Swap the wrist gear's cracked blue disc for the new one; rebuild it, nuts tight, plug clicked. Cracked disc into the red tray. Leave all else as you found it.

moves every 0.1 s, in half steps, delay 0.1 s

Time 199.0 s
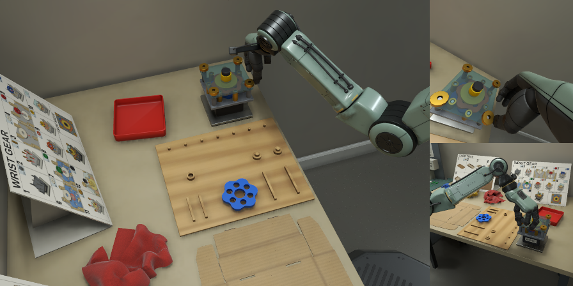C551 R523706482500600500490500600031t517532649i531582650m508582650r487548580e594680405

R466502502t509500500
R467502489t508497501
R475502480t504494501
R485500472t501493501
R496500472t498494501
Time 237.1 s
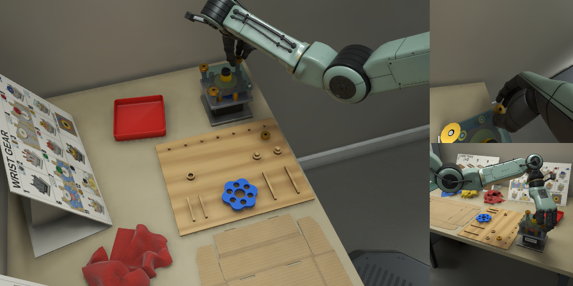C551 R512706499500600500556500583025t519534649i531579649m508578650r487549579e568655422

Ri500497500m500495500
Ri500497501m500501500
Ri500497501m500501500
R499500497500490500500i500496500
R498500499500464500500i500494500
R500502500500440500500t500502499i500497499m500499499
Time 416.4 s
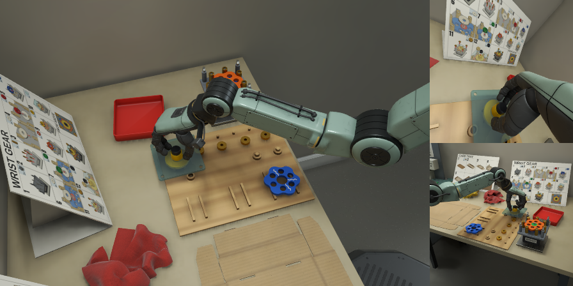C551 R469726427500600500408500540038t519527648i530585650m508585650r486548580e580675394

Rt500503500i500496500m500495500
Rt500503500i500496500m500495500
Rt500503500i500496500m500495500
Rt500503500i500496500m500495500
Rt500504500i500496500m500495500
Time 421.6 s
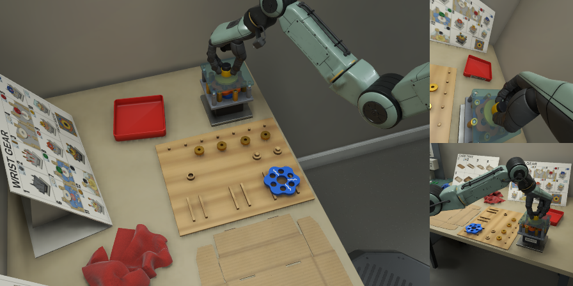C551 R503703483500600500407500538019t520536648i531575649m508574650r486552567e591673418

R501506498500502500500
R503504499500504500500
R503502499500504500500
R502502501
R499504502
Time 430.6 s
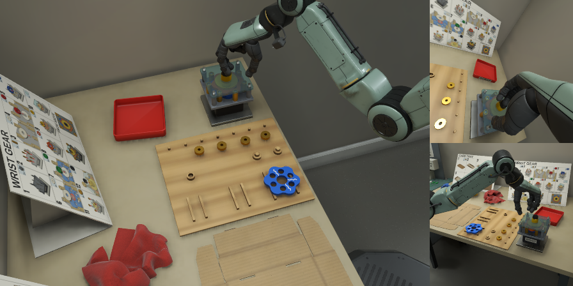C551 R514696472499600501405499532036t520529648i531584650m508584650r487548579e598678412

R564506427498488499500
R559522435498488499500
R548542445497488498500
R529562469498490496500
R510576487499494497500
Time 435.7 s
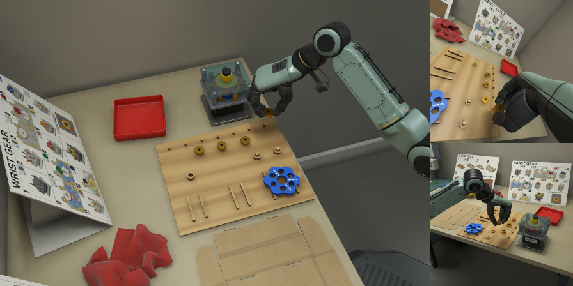C551 R531709450500600501401500516018t520536648i531574650m508573650r487552568e616688393

R481434535498500499500
R468454563
R459476581498502499500t501515496i499492498m499492497
R458496587t501513497i499493498m500493498
R468518567t501515496m500492497
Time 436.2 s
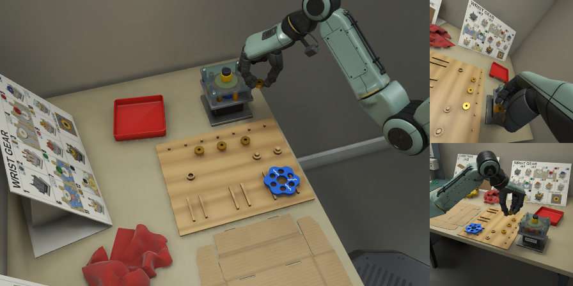C551 R524696465500600500401500516018t520536648i531574650m508573650r487552568e605682407

R478534543t501517495i499491497m500491496
R489530521t501518495
R495516511
hold
R499502502
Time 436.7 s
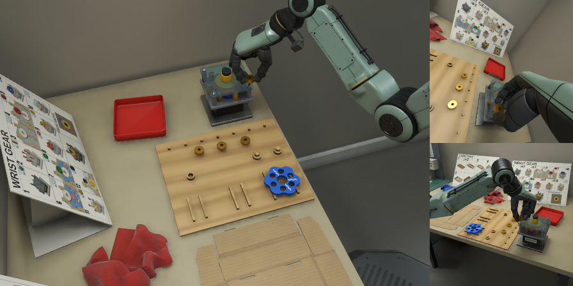C551 R519702474501600500401501517017t520536648i531573650m508572650r487552568e601679414

hold
hold
hold
R501508498
R501516498
R500516500
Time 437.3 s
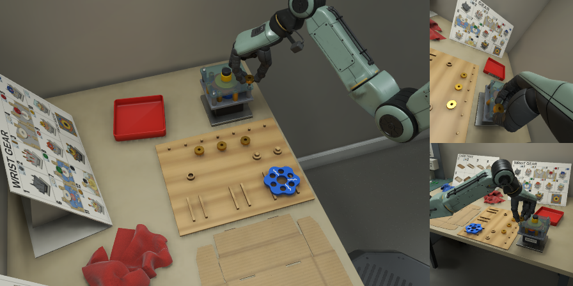C551 R519703474500600500401500517017t520536648i531573650m508572650r487552568e601679413

R500512500
R500508500
hold
hold
R498502499500530500500
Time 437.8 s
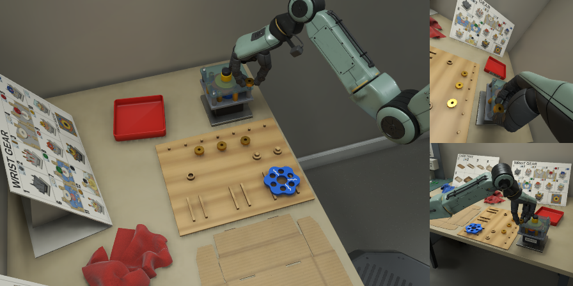C551 R519706474500600500401500517017t520536648i531573650m508572650r487552568e601679413

R499502497500560500500
R501502498500568500500
R498502499500568500500
R498502499500568500500
R498502499502566501500
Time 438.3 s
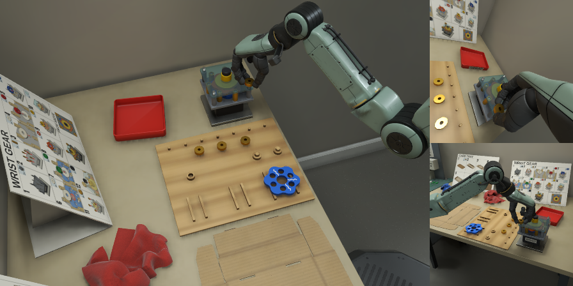C551 R519706474500600499424500565017t519536648i531573649m508573650r487552568e603682405

R498502499503566499500t504518495
R498502499501568498500
R498502499501570498500
R498502499500566500500
R498502499500542500500
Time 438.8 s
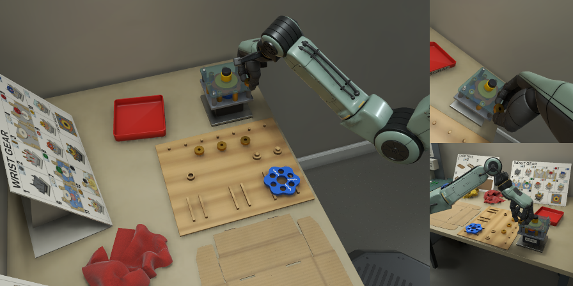C551 R519706474500600500479500598017t520536648i531573649m508573650r487552568e597682401

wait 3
Rt501509498i499496499m500495499
Rt500499500i500499500m500499500
Ri500501500m500501500
hold
Rt501500500i500501500m500501500
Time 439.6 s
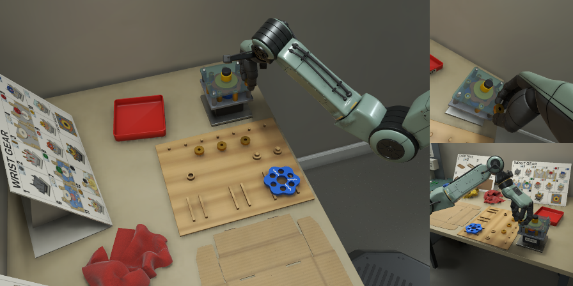C551 R519706474500600500490500600020t519534649i532574650m508573650r487552568e594680401

Rt500499500i500501500m500501500
Rt500495500i500506500m500505500r500500501
Rt500494500i500507500m500508499r500498505
Rt500497500i499505500m500508499r500499506
Rm500503500r500499506
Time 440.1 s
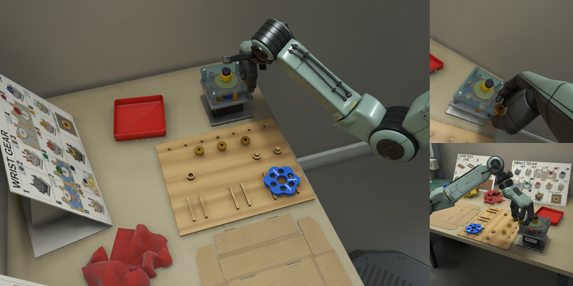C551 R519706474500600500490500600032t519529649i532581650m508581649r487551571e594681401

Rt500501500r500499506
Rt500501500r500498505
R493498507r500498504
R479496518
R475496525
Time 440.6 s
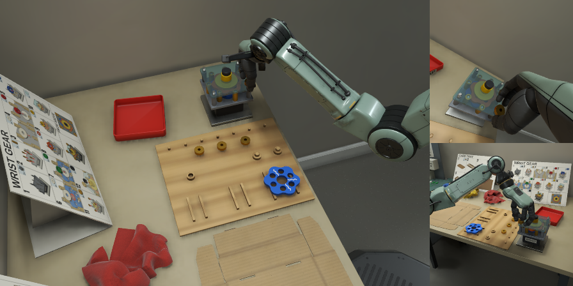C551 R518706475500600500490500600033t519530649i531581650m508582650r487549579e594680401

R482498529
R494500529t500504499
R504500531t499507499
R514500527t497509499
R522500521t495509499
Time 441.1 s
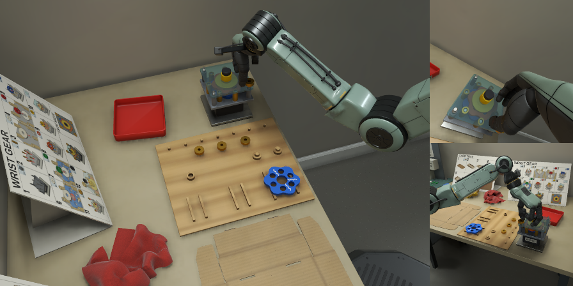C551 R515706482500600500491500600035t524528649i531581650m508582650r487548579e589677406

R530502512t492507499
R536502503t488506498
R531500491t487499499
R524502480t490494500
R511504474t494491501
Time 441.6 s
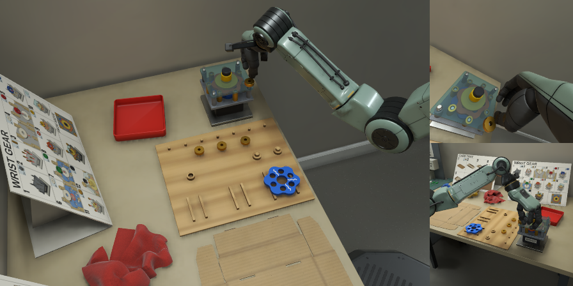C551 R521705483499600500491500600023t517539647i531581650m508582650r487548579e593679406

R499502471t498492502
R490502475t502493502
R481500481t505494502
R476500490t507497501
R472500499t508499501
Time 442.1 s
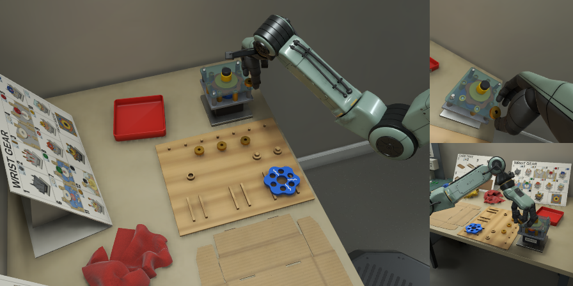C551 R520706477500600500490500600035t512527649i531581650m508582650r487548579e594680402

R473500509t508502500
R478498520t507505500
R488498528t506508499
R500498531t503509499
R512500526t500509499
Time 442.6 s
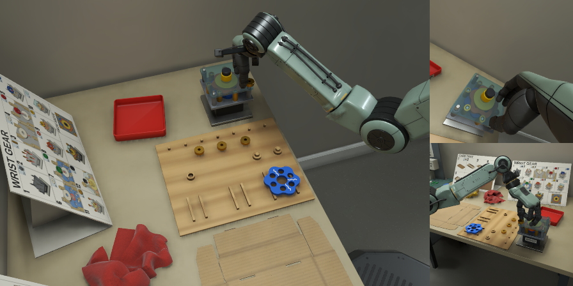C551 R514706480500600500490500600037t524526650i531581650m508582650r487548579e590677405

R520500522t496508498
R527500514t493507498
R532500506t490503499
R530502493t489498500
R525504483t490493501
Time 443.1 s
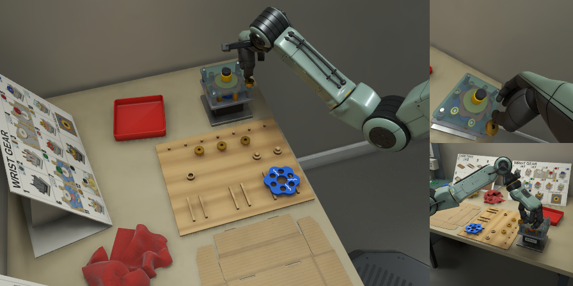C551 R519706484499600500491500600022t524540646i531581650m508582650r487548579e592678406

R515504476t492490502
R504502472t496488503
R492504471t500487503
R480502476t503489502
R475500484t506492501
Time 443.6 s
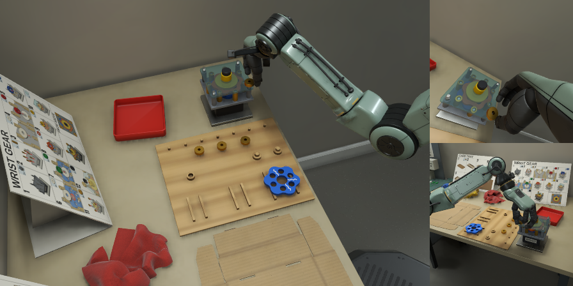C551 R521706478500600500490500600033t512530648i531581650m508582650r487548579e595680403

R473500498t507497501
R475500510t506501500
R481500519t504503500
R490498524t503506500
R499500525t501507499
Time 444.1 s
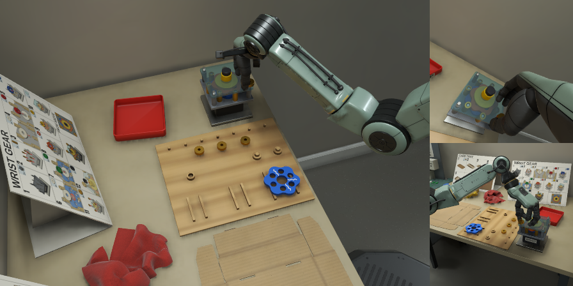C551 R515706479500600500490500600040t521522650i531581650m508582650r487548579e590678404

R509500524t499510499
R519500523t496511498
R525500516t494509499
R534502507t490508499
R534502495t487503499
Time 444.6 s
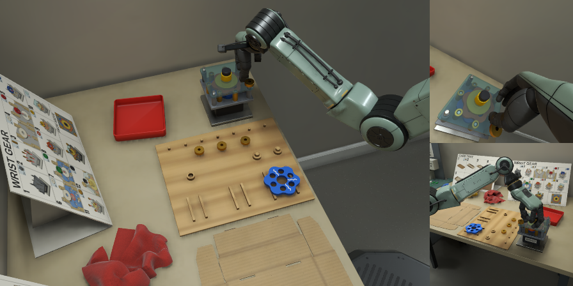C551 R517706484499600500491500600026t528536648i531581650m508582650r487548579e590677406

R528504482t488496500
R518504476t491492501
R506504471t495490501
R494502472t499491501
R483502475t503491501
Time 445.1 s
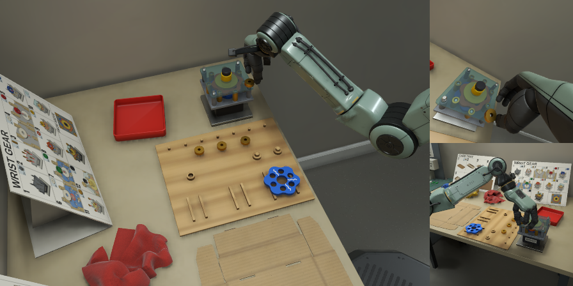C551 R522706479500600500491500600028t512534647i531581650m508582650r487548579e595680403

R476500485t505494502
R474500496t508497501
R474500505t507501501
R477500514t507505500
R488500523t505507500
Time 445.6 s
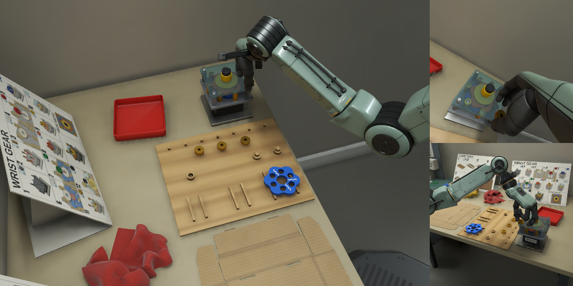C551 R516707477500600500490500600039t518523649i531581650m508582650r487548579e592679403

R496498528t503508499
R506500528t500509499
R516500524t497509499
R525500516t495508499
R532502508t492505499
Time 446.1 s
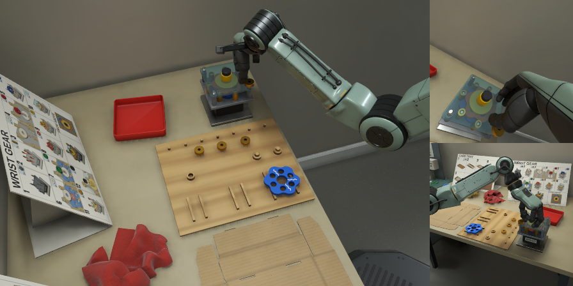C551 R516706483499600500491500600030t528532649i531581650m508582650r487548579e590677406

R533502497t489501499
R528502485t490496500
R519504481t492492501
R507504488t495489501
Rt498488502
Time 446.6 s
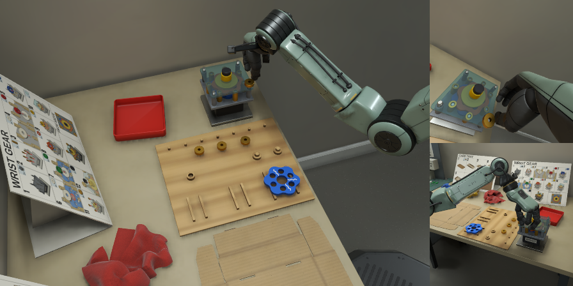C551 R522706482499600500491500600023t516539647i531581650m508582650r487548579e594679405

Rt501489502
R500502496t503490502
R500502496t504491502
Rt506493501
Rt507495501
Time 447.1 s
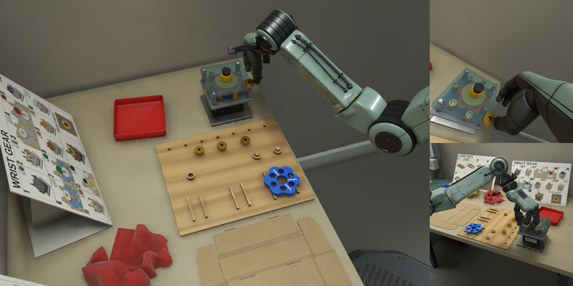C551 R522706482500600500490500600034t514528648i531581650m508582650r487548579e594680404

Rt507497501
Rt508498501
R497502489t509499501
R495502478
R489502472t510499501
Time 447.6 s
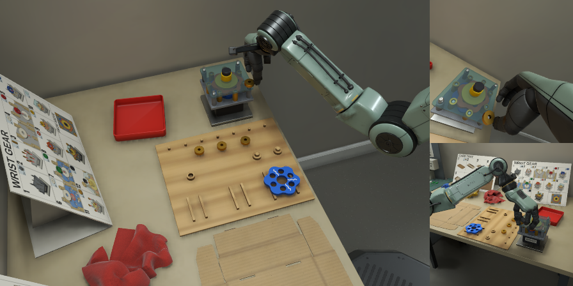C551 R523706481500600500490500600034t516529649i531581650m508582650r487548579e595680404

R479502473t510499501
R472502485t510502500
R469500497t507505499
R473500509t503506499
R482500517t500506499
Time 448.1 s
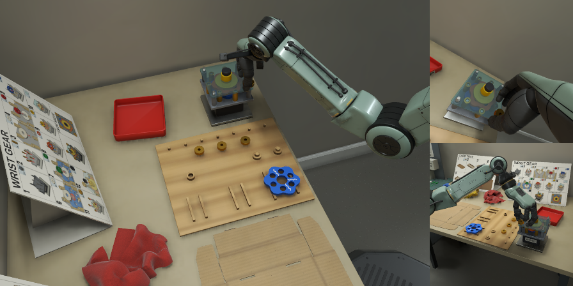C551 R517706477500600500490500600035t526527649i531581650m508582650r487548579e592679403

R491500522t496503500
R500500526t494503499
R510500522t493502499
R521500520t492503499
R529500513t490502499
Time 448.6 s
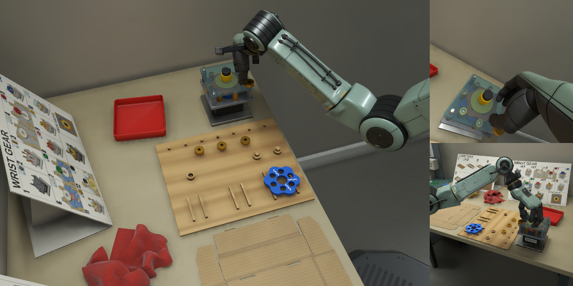C551 R515707482499600500491500600032t527530649i531581650m508582650r487548579e590677406

R536500503t487501500
R533502488t487496501
R525504475t491493501
R509504470t496491501
R497502470t500493501
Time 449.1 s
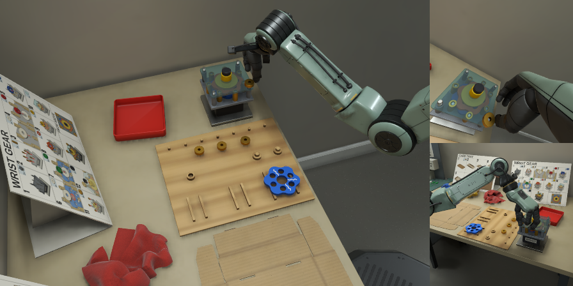C551 R522706481499600500491500600029t513534648i531581650m508582650r487548579e594680404

R494502480t503494501
R496500491t505496501
Rt506499501
Rt506501500
Rt505502500
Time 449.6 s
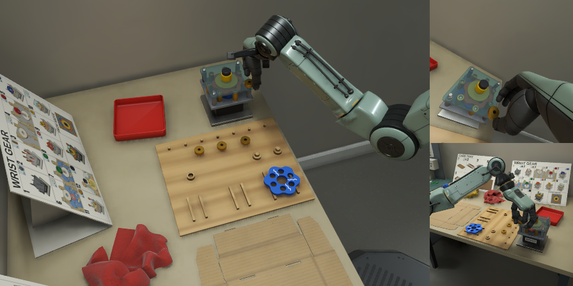C551 R522707478500600500490500600036t516526649i531581650m508582650r487548579e595681402

Rt505503500
Rt505504500
R492500497t506505500
R481500493t506506500
R473500495
R470500503t506507499
R474500515t505509498
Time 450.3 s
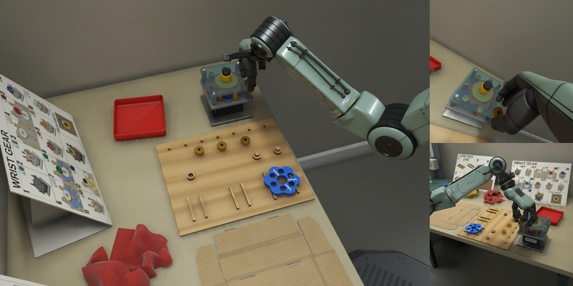C551 R518707476500600500490500600037t520526650i531581650m508582650r487548579e593680402

R482498524t503510498
R492498528
R504500528t498508499
R514500523t496504499
R522500518t495501500
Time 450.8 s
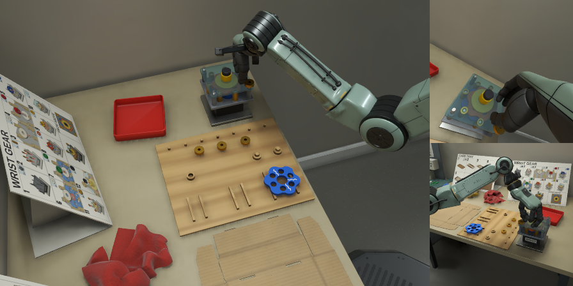C551 R515707482500600500491500600027t526535648i531581650m508582650r487548579e589677406

R528500508t493499500
R530500497t492496500
R526502488t492493501
R520504479t494491501
R510502473t496488502
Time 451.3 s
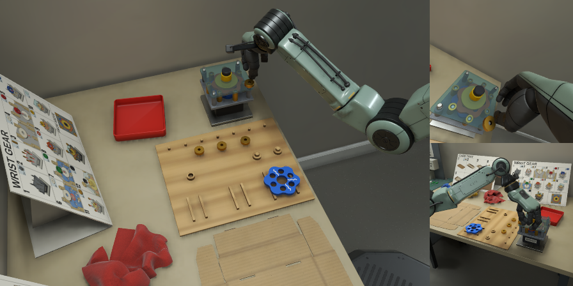C551 R521706483499600500491500600022t518540646i531581650m508582650r487548579e593679405

R498502468t499487502
R494502475t501487503
R494502487t505490502
Rt506495501
Rt505499501
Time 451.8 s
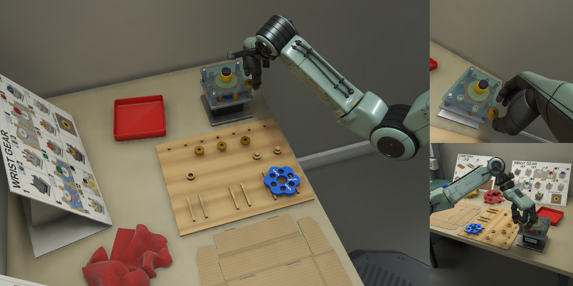C551 R522707478500600500490500600038t516525649i531581650m508582650r487548579e595681402

Rt504502500
Rt503504500
Rt503505500
R492500497t503506499
R484500492t503507499
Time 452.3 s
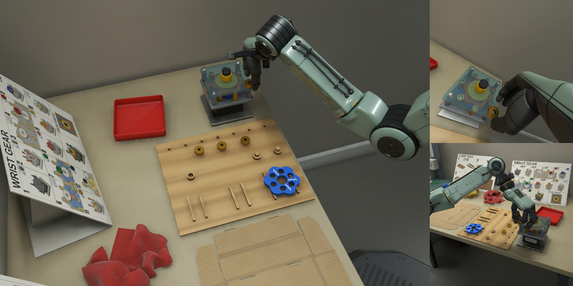C551 R522707477500600500490500600038t519525650i531581650m508582650r487548579e595681402

R477500495t504507499
R474498500t504507499
R474498507t505509499
R478500517t505510499
R482500514t502510499
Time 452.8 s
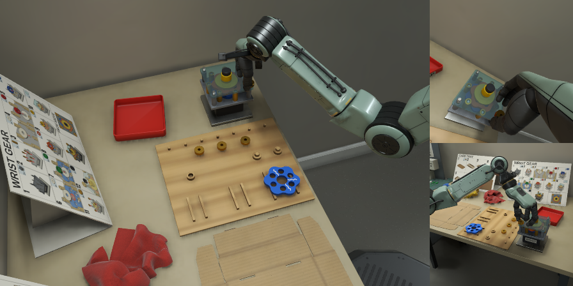C551 R516707477500600500490500600036t522526649i531581650m508582650r487548579e592679403

R486498503t500510498
R498500487t498506499
R511500479t497499500
R523500479t497495501
R528502485t497494501
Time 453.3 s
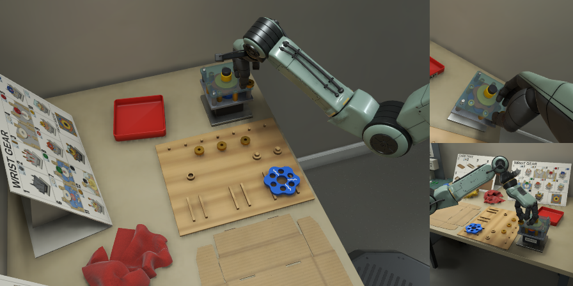C551 R515707475500600500491500600027t522536648i531581650m508582650r487548579e591679403

R523504493500482500500t497495500
R510502499498452499500t499498500
R503500499498436499500
R500498500500432500500
R500500500500432500500
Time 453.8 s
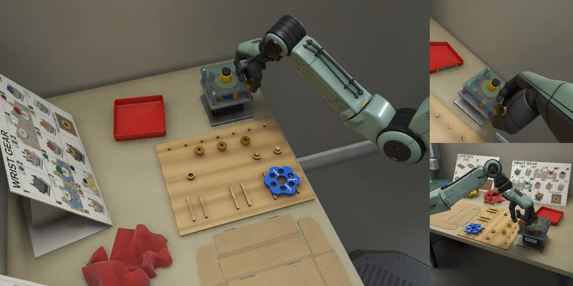C551 R519707474501600500456500590032t519530649i531581650m508582650r487548579e599682401

R499500502499434502500
R499500502499436502500
R499498502499434502500
R500498500499432502500
R500500500499432502500
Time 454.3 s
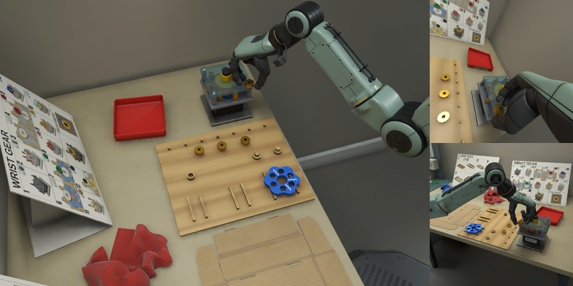C551 R519707474501600500411500545032t519530649i531581650m508582650r487548579e603682406

R500500500499430502500
R499500502497428501500
R499500502498426499500
R499498502498424499500
R500498500497444501500
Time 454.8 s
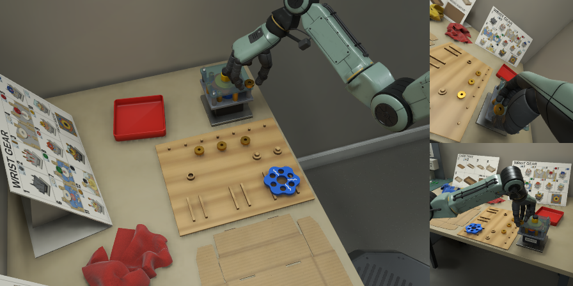C551 R519707474500600501402500478032t519530649i531581650m508582650r487548579e599676419

R500498500499474502500
R500498500500494500500
hold
Rt500501500
Rt500504500i500497500m500496500
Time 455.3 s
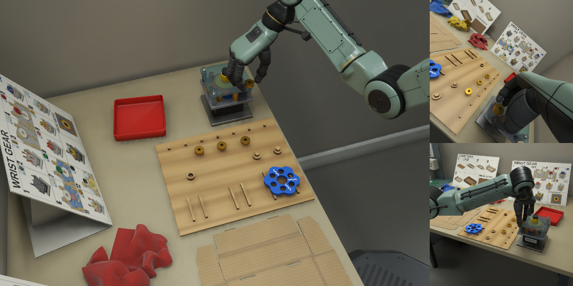C551 R519707474500600500408500461032t519530649i531581650m508582650r487548579e595672424

Rt500505500i500496500m500495500
Rt500505500i500496500m500495500
Rt500501500i500496500m500495500
Rt500499500i500496500m500495500
Ri500496500m500495500
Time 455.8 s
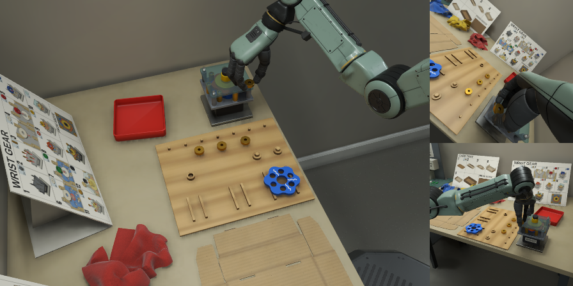C551 R519707474500600500408500461023t519534649i531576650m508575650r487548579e595671424

Ri500501500m500498500
Rt501511497i499496498m500496498r500500499
Rt502521494i499492497m499493496r500500496
Rt502523493i499490497m499491496
R500500500500522500500t502517495i499493498m499493497r500500496
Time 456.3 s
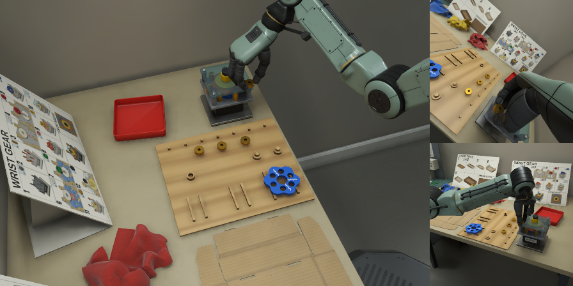C551 R519707474500600500408500461019t519536648i531574649m508573649r487548577e595672424

R500500500500558500500t502518495i498492498m500492497r500500497
R501500498500576500500t502520494i498491497m500491496r500500497
R501500498500578500500t503523493i498489497m500490496r500501497
R498500499500576500500t505523493m499488495r500501497
R500500500501574498500t507523493r500501497
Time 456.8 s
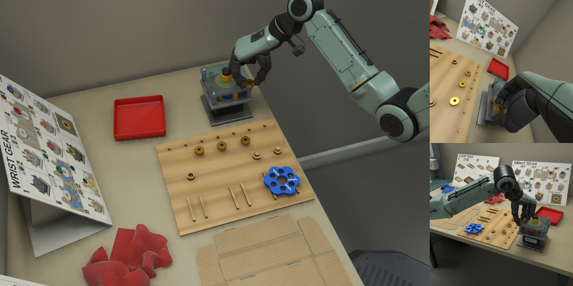C551 R519707474500600499402500517018t515536648i531573649m508573650r487549572e601679414

R499500497503572499500t509523493r500501497
R498500496503570499500
R497500498500570500500
R498500499500572500500t512523493i498489496r500502499
R500500500503558499500
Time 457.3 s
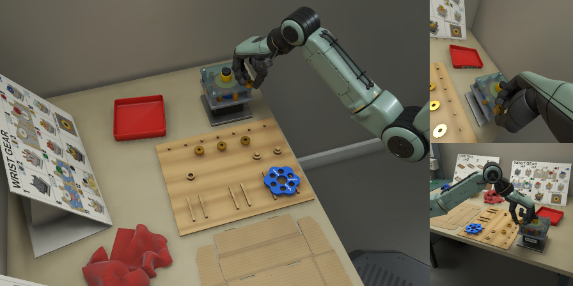C551 R519707474499600499435500576017t514537648i531572649m507573649r487550568e603683403

R500500500501530498500
Rt513524493i498492497
R502500501501502498500
hold
hold
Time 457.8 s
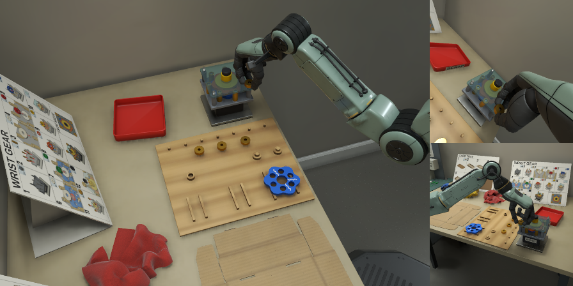C551 R519707474500600500450500587017t515537648i531572649m507574650r487552568e601683401

R499500502500530500500
R499500502500556500500t512524492i497490496m500487494
R500500500500540500500
R496498500500514500500t513524492m500491496
R496498500
